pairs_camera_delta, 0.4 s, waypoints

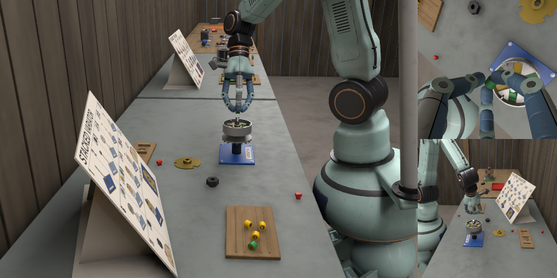R 87 -95 1163, -2 100 -8, 1 8 100, 11, tips 0 -12 146, 13 6 146, -13 6 146. Base. Camera 512, 0 -93 -37

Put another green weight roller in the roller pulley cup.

position x=+1 y=+15 z=+14 rotation rx=+0.0 ry=+2.4 rz=-0.6 grip=-11 thumb thumb_x=+0 thumb_y=+0 thumb_z=+1 index index_x=-2 index_y=+0 index_z=-1 middle middle_x=+3 middle_y=-1 middle_z=-1 | base forward=+0 left=+0 turn_left=+0.0
